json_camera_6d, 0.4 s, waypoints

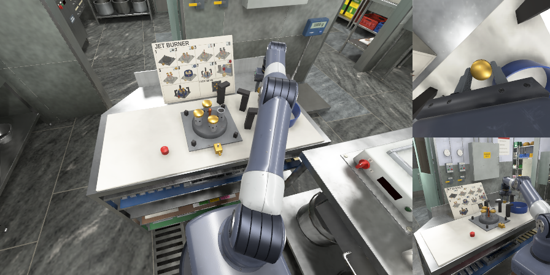R 295 -253 914, 2 49 87, 99 14 -10, 45. Base. Head -14 52. Camera 648, 0 -61 -79
{"arm": {"position": [0.295, -0.253, 0.914], "rotation": [0.165, -0.863, 0.477, 0.986, 0.136, -0.096], "gripper": 0.045}, "base": [0.000, 0.000, 0.000], "head": [-0.244, 0.909]}

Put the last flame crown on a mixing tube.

{"arm": {"position": [0.248, -0.270, 0.829], "rotation": [0.269, -0.847, 0.459, 0.963, 0.219, -0.160], "gripper": 0.035}, "base": [0.000, 0.000, 0.000], "head": [-0.243, 0.908]}
